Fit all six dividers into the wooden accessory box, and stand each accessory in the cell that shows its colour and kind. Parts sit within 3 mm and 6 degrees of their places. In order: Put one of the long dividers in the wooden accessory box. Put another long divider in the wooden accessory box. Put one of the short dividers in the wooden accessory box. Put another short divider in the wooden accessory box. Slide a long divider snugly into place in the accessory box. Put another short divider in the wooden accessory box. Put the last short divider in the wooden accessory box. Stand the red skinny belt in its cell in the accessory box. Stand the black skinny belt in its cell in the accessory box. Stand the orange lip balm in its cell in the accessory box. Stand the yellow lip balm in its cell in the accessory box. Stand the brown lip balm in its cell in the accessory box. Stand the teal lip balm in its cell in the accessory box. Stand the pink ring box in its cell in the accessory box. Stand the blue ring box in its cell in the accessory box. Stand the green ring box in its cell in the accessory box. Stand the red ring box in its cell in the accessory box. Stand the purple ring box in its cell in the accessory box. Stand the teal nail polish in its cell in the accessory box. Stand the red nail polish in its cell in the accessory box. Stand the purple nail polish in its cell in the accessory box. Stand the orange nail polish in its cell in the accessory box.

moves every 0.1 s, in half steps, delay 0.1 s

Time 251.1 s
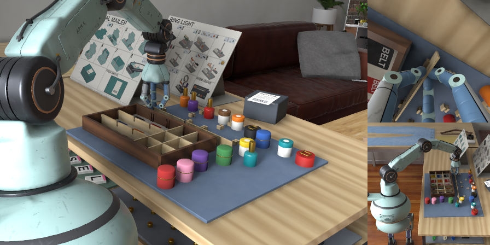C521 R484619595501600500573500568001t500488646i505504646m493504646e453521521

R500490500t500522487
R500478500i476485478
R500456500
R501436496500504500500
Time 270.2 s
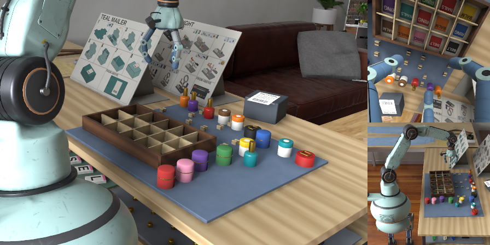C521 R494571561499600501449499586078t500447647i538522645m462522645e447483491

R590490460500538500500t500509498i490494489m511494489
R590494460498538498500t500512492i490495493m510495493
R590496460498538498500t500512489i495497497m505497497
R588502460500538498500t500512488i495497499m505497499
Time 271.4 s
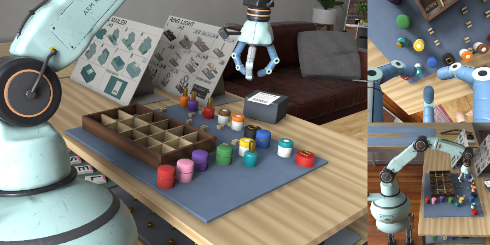C521 R553575536501600500533499595034t500472634i520512633m480512633e479495488

R582538465500536500500t500502499
R582544465502534498500
R577550466502532498500
R573556468500530498500
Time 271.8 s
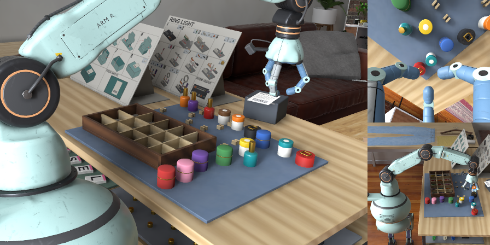C521 R571584528501600501556499583032t500476633i521512633m479512633e493507486

R567564471500528498500
R560572474500526498500
R552578477500522498500
R539582483500516498500
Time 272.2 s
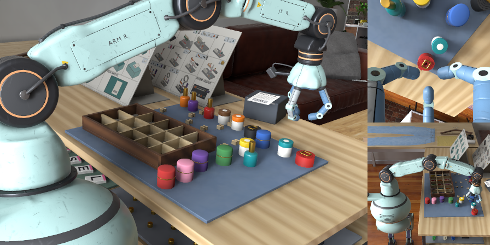C521 R585598522501600500572499569032t500476633i521512633m479512633e505523484

R528578490500510500500
R517566494502506500500
R508548497
R502528498500502498500
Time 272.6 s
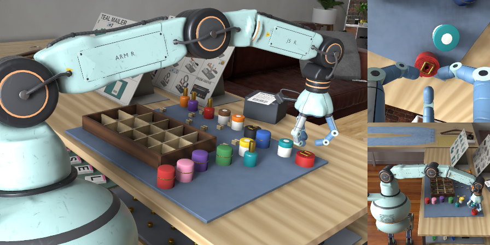C521 R590614520501600501577499564032t500476633i521512633m479512633e512537483

R500516500
hold
hold
hold
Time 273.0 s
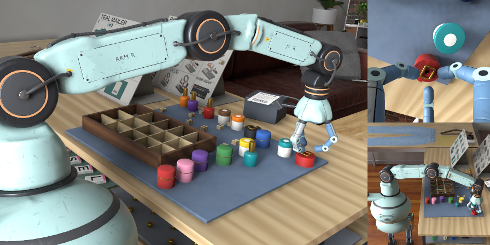C521 R590617519502600501578498563032t500476633i521512633m479512633e512538483

R500508502500496500500
R502516502498492500500
R502516502
R500512500500496500500t500505500i495498500m505498500
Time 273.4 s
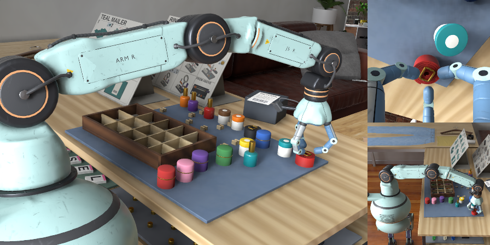C521 R591619520502600500575499566032t500476633i521512633m479512633e512540483

R500508500
R500506500i495498500m505498500
Rt500503500i496497500m505497500
Rt500503500i496497500m504497500
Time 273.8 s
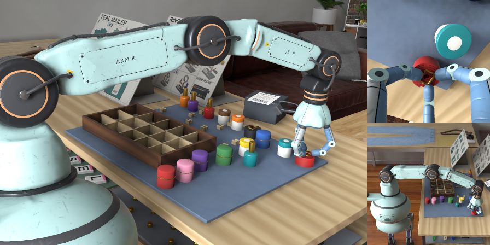C521 R591621520502600500575499567022t500480632i516510633m484510633e512541483

Rt500499500i499499499m501499499
Rt500501498i496498497m504497497
Rt500502498i495497496m505497496
Ri496498497
hold
